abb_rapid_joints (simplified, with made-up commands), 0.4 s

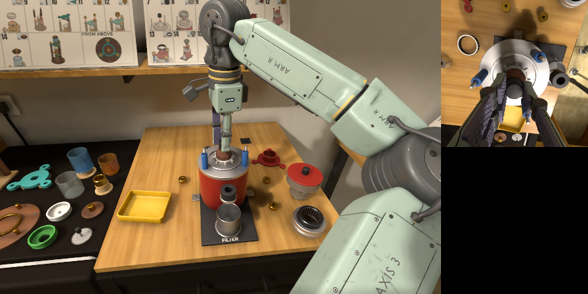R joints 55 112 -64 96 -64 111 -52, 672 -17 193, 0 0 -100, -98 -22 0, 23. Torso joints 618. Base. Head -1 35. Camera 244 -1 475, 82 -2 -57, -2 -100 0
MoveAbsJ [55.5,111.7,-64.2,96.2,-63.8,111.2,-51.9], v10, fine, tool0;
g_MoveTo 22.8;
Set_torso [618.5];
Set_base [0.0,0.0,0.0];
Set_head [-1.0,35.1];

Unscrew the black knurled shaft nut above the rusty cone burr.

MoveAbsJ [55.2,111.6,-64.1,95.9,-64.0,111.5,-108.2], v10, fine, tool0;
g_MoveTo 14.0;
Set_base [0.1,0.0,0.0];
Set_head [-1.1,35.0];
